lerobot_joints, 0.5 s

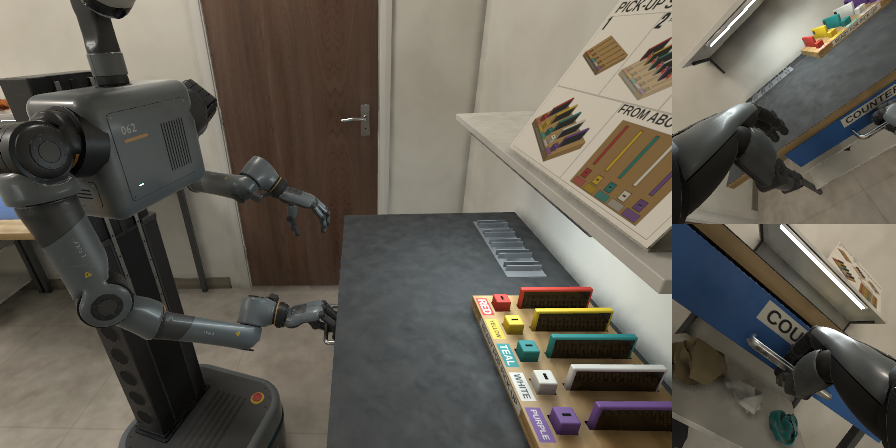R joints 6 5 -55 54 -111 -40 135, 471 86 683, 63 18 -75, 72 21 66, 0, tips 17 44 121, 24 52 123, 6 46 122, -13 47 119. L joints -45 21 -23 144 -27 -58 44, 344 257 881, 17 4 -99, -94 -28 -17, 62, tips 17 -7 124, 27 -86 125, 6 -86 125, -16 -86 121. Torso joints 689. Base. Camera 753 -621 1379, -31 84 -45, 94 33 -5
{"right_j1.pos": 5.7, "right_j2.pos": 5.2, "right_j3.pos": -54.6, "right_j4.pos": 54.0, "right_j5.pos": -110.7, "right_j6.pos": -39.6, "right_j7.pos": 134.9, "right_grip.pos": 0, "right_thumb_x.pos": 16.6, "right_thumb_y.pos": 43.9, "right_thumb_z.pos": 121.2, "right_index_x.pos": 23.9, "right_index_y.pos": 51.6, "right_index_z.pos": 123.0, "right_middle_x.pos": 5.6, "right_middle_y.pos": 45.5, "right_middle_z.pos": 122.2, "right_ring_x.pos": -12.6, "right_ring_y.pos": 46.5, "right_ring_z.pos": 118.5, "left_j1.pos": -44.7, "left_j2.pos": 21.3, "left_j3.pos": -23.0, "left_j4.pos": 143.5, "left_j5.pos": -26.7, "left_j6.pos": -57.5, "left_j7.pos": 43.6, "left_grip.pos": 65, "left_thumb_x.pos": 17.2, "left_thumb_y.pos": -7.4, "left_thumb_z.pos": 123.8, "left_index_x.pos": 27.2, "left_index_y.pos": -86.2, "left_index_z.pos": 124.7, "left_middle_x.pos": 5.6, "left_middle_y.pos": -86.0, "left_middle_z.pos": 124.9, "left_ring_x.pos": -16.1, "left_ring_y.pos": -86.4, "left_ring_z.pos": 121.1, "t1.pos": 689.3, "forward.pos": 0.0, "left.pos": 0.0, "turn_left.pos": 0.0}

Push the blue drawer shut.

{"right_j1.pos": 5.9, "right_j2.pos": 5.2, "right_j3.pos": -54.7, "right_j4.pos": 53.7, "right_j5.pos": -110.6, "right_j6.pos": -39.7, "right_j7.pos": 135.2, "right_grip.pos": 0, "right_thumb_x.pos": 21.3, "right_thumb_y.pos": 70.0, "right_thumb_z.pos": 107.4, "right_index_x.pos": 22.9, "right_index_y.pos": 38.0, "right_index_z.pos": 116.1, "right_middle_x.pos": 5.6, "right_middle_y.pos": 41.9, "right_middle_z.pos": 119.7, "right_ring_x.pos": -12.6, "right_ring_y.pos": 46.5, "right_ring_z.pos": 118.5, "left_j1.pos": -44.4, "left_j2.pos": 21.3, "left_j3.pos": -22.9, "left_j4.pos": 143.4, "left_j5.pos": -26.5, "left_j6.pos": -57.6, "left_j7.pos": 43.5, "left_grip.pos": 64, "left_thumb_x.pos": 17.3, "left_thumb_y.pos": -7.4, "left_thumb_z.pos": 123.8, "left_index_x.pos": 27.4, "left_index_y.pos": -85.9, "left_index_z.pos": 125.3, "left_middle_x.pos": 5.6, "left_middle_y.pos": -86.0, "left_middle_z.pos": 124.9, "left_ring_x.pos": -15.9, "left_ring_y.pos": -86.1, "left_ring_z.pos": 121.1, "t1.pos": 689.2, "forward.pos": 0.2, "left.pos": 0.0, "turn_left.pos": 0.0}
